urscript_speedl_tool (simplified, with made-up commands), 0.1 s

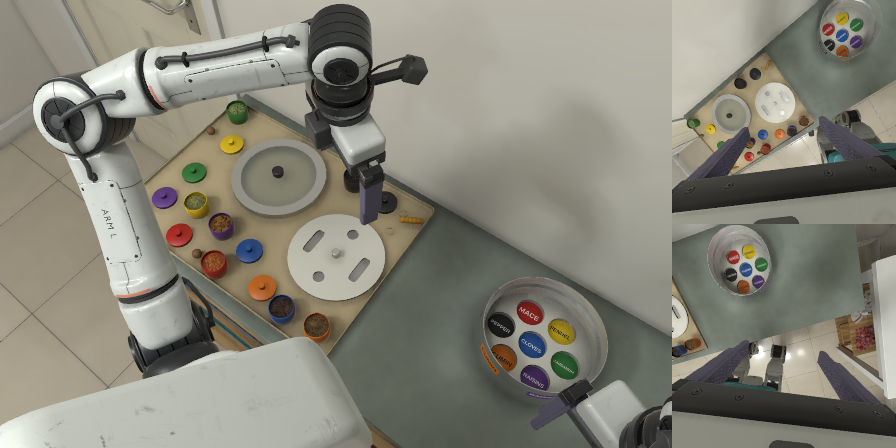R 261 653 63, 0 100 0, 46 0 -89, 128. L -2 597 450, 1 99 12, 43 10 -90, 128. Base. Camera 1808, -2 85 53, 100 3 0

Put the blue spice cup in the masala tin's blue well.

right: speedl(in_tool([0.000, 0.000, 0.000, 0.00, 0.00, 0.00]), a=5)
right: rq_move(0)
left: speedl(in_tool([-0.091, -0.178, 0.062, 0.10, -0.02, 0.16]), a=5)
left: rq_move(0)
set_base([0.000, 0.000, 0.00])
